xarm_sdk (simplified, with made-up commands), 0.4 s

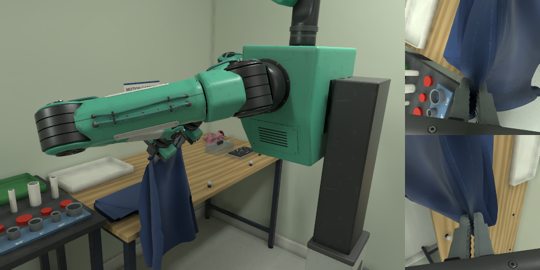R 496 40 338, 61 -15 -78, 79 16 59, 5. L 494 172 309, 62 -21 -76, -78 -17 -60, 8. Base. Camera -305 867 702, 61 -74 -27, -77 -64 3
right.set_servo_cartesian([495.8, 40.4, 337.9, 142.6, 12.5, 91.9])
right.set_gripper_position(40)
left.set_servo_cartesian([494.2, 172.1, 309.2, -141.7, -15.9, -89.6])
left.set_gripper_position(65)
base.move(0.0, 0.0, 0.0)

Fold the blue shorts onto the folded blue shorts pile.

right.set_servo_cartesian([514.5, 33.8, 293.7, 141.6, 11.5, 91.2])
right.set_gripper_position(0)
left.set_servo_cartesian([513.9, 167.6, 268.2, -140.5, -14.6, -90.2])
left.set_gripper_position(41)
base.move(-0.1, 0.0, 0.0)
